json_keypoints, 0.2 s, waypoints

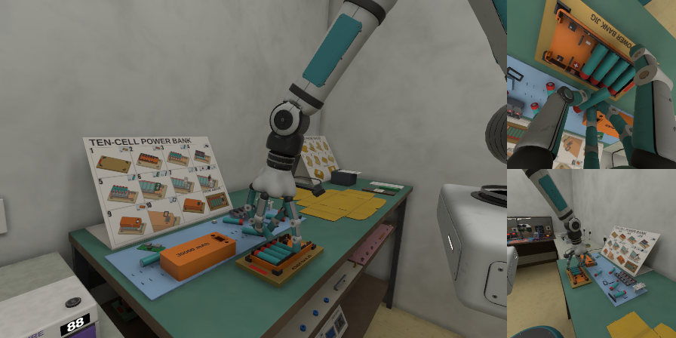R 496 40 76, 19 2 -98, 48 87 12, 15, tips 0 -16 147, 89 -29 145, 9 13 147, -9 12 147, -90 -29 145. Base. Camera 221 526 305, 53 -83 -16, -84 -54 3
{"arm": {"points": [473.3, 36.7, 193.8, 487.6, 24.4, 74.0, 504.5, 54.9, 78.0], "thumb": [0.0, -16.1, 147.2], "index": [89.5, -29.4, 144.9], "middle": [9.3, 12.8, 146.9], "ring": [-8.5, 12.0, 146.5], "little": [-89.9, -28.7, 144.7]}, "base": [0.0, 0.0, 0.000]}

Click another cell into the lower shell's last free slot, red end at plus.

{"arm": {"points": [450.2, 14.6, 192.9, 470.6, 12.5, 74.2, 475.9, 32.1, 76.5], "thumb": [0.0, -6.7, 142.6], "index": [90.2, -29.3, 145.2], "middle": [6.5, 4.7, 143.0], "ring": [-6.7, 4.7, 142.7], "little": [-90.7, -29.5, 144.7]}}
